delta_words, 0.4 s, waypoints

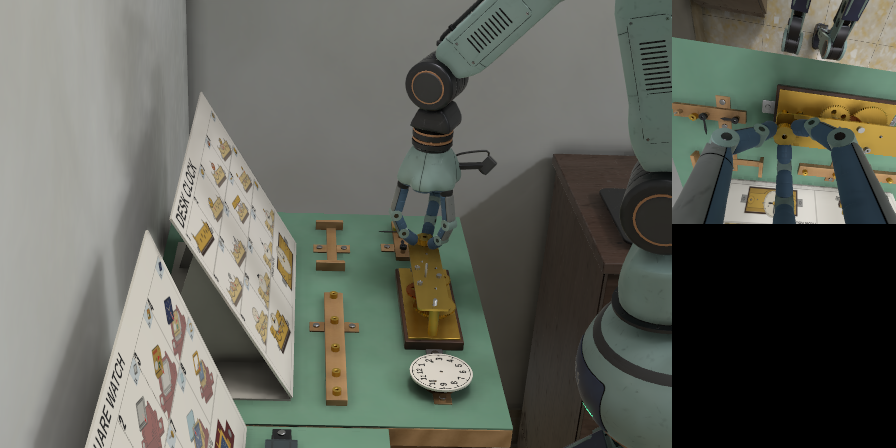R 166 804 1508, 0 100 0, -36 0 -93, 19, tips 0 -17 146, 17 8 146, -14 9 146. Base. Camera 1687, 2 46 89, 100 -4 0

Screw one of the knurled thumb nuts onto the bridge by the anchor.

R down 1 near 1 cw 56 close 15t500517491i478489486m519487488 B500500500
